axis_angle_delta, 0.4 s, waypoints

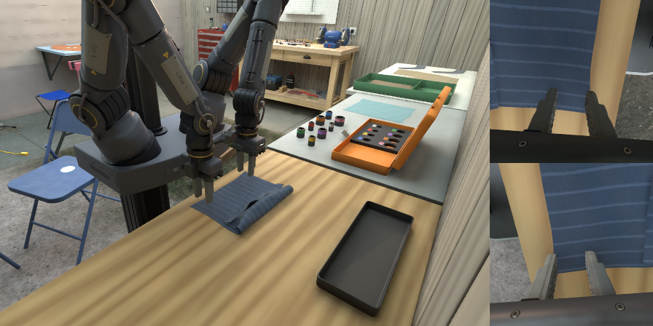R 304 -89 834, 0 1 -100, 100 0 0, 32. L 302 97 834, -1 0 -100, -100 0 1, 32. Base. Camera 801 -538 1293, -55 69 -47, 78 63 2

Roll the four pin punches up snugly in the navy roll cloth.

right position: -0.2 0.1 -2.2; rotation: 0.21 0.92 -0.32 0.1
left position: -0.2 0.0 -2.3; rotation: -0.09 0.99 0.06 0.1
base: 0.0 0.0 0.0
